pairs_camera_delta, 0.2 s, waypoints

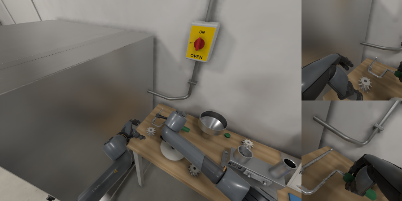R 145 133 754, -2 63 78, 53 -65 54, 19, tips 17 25 124, 25 61 125, 6 60 125, -14 60 121. L -60 163 697, 59 32 74, 41 68 -61, 79, tips 17 1 123, 28 -94 125, 6 -95 125, -13 -40 67. Base. Camera 670, 0 -77 -64

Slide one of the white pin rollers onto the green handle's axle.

R: position x=-18 y=-12 z=-39 rotation rx=+5.5 ry=-2.5 rz=-4.0 grip=-15 thumb thumb_x=+3 thumb_y=+33 thumb_z=-12 index index_x=-2 index_y=-19 index_z=-8 middle middle_x=+0 middle_y=-11 middle_z=-4 ring ring_x=+0 ring_y=-3 ring_z=-1 | L: position x=+0 y=+0 z=-1 grip=+1 thumb thumb_x=+0 thumb_y=+0 thumb_z=+0 index index_x=+0 index_y=+0 index_z=+0 middle middle_x=+0 middle_y=+0 middle_z=+0 ring ring_x=+0 ring_y=+0 ring_z=+0 | base forward=+0 left=+0 turn_left=+0.0
